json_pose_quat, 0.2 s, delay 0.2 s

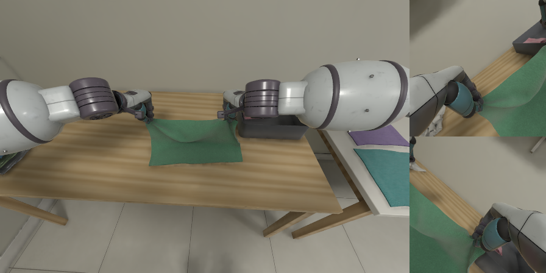R 679 -98 980, 21 0 -98, 96 16 21, 0, tips 20 49 154, 30 64 154, 5 64 156. L 679 224 979, 21 1 -98, -96 17 -20, 0, tips 20 -46 153, 29 -56 153, 6 -64 154. Base. Head 0 49. Camera 212 0 1395, 66 0 -75, 0 -100 0
{"right": {"position": [0.679, -0.098, 0.980], "rotation": [0.081, 0.643, 0.759, 0.070], "gripper": 0.000, "thumb": [0.020, 0.049, 0.154], "index": [0.030, 0.064, 0.154], "middle": [0.005, 0.064, 0.156]}, "left": {"position": [0.679, 0.224, 0.979], "rotation": [0.081, -0.640, 0.761, -0.064], "gripper": 0.000, "thumb": [0.020, -0.046, 0.153], "index": [0.029, -0.056, 0.153], "middle": [0.006, -0.064, 0.154]}, "base": [0.000, 0.000, 0.000], "head": [-0.001, 0.851]}

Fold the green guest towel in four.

{"right": {"position": [0.711, -0.099, 0.952], "rotation": [0.112, 0.640, 0.754, 0.095], "thumb": [0.024, 0.080, 0.141], "index": [0.029, 0.047, 0.146], "middle": [0.007, 0.052, 0.150]}, "left": {"position": [0.710, 0.225, 0.951], "rotation": [0.112, -0.637, 0.757, -0.090], "thumb": [0.025, -0.074, 0.142], "index": [0.028, -0.042, 0.146], "middle": [0.007, -0.053, 0.149]}}
